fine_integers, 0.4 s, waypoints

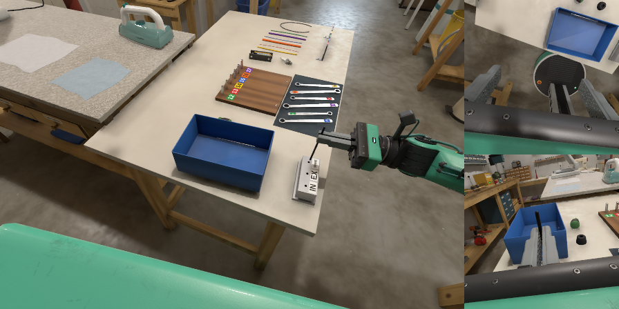R 541 -114 951, 7 100 0, 100 -7 1, 3. L 510 290 1256, 0 0 -100, 0 -100 0, 110. Camera 128 17 1359, 60 14 -79, 22 -97 0
54084,-11413,95098,-12610,-11816,-12660,345,50957,28970,125575,-31413,-3,31,11000

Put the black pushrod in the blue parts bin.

54064,-11344,96007,-12603,-11799,-12667,0,50982,28947,125569,-31414,-4,17,11000
